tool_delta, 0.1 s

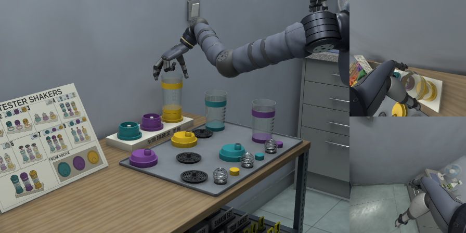R 568 289 2206, 0 100 0, -22 0 98, 96, tips 15 -12 123, 21 106 124, 4 106 125, -13 107 122, -28 104 102. L -14 529 2109, -1 100 1, 99 0 11, 96, tips 15 12 123, 24 -105 124, 6 -106 125, -10 -40 66, -21 -39 60. Base. Camera 738, 0 31 95, 100 0 0

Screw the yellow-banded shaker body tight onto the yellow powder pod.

R500500500 L500501502501499469492t500490501i500508501m500508500r500500500l500500500 B500500500
